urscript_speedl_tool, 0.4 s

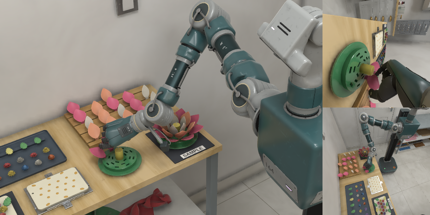R -218 978 1230, -49 63 60, -77 1 -64, 27, tips 15 18 125, 15 76 126, 7 45 64, -10 42 57, -22 41 52. Base. Camera 1035, -3 57 82, 100 5 0

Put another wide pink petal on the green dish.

speedl(in_tool([0.000, 0.000, 0.000, 0.00, 0.00, 0.00]), a=5)
rq_move(170)
set_thumb([-0.001, -0.015, 0.000])
set_index([-0.001, 0.016, 0.001])
set_middle([0.000, 0.000, 0.000])
set_ring([0.000, 0.000, 0.000])
set_little([0.000, 0.000, 0.000])
set_base([0.000, 0.000, 0.000])
